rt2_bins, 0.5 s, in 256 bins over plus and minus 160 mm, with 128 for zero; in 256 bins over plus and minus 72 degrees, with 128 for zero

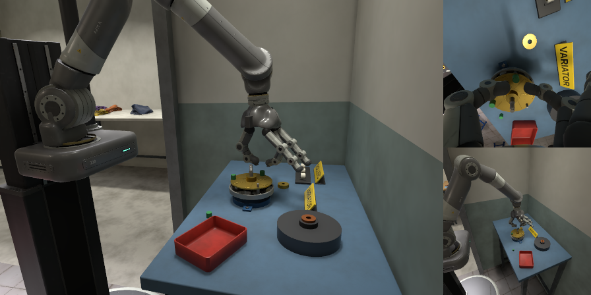R 560 225 95, 7 -2 -100, 97 -23 7, 23, tips 0 -24 158, 30 124 157, 0 22 161, -30 125 157. Base. Camera 781 -529 361, -41 87 -26, 91 41 -4

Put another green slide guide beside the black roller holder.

0 128 129 109 128 128 128 217 128 128 128 128 128 128 128 128 128 128 128 128 128 128 128
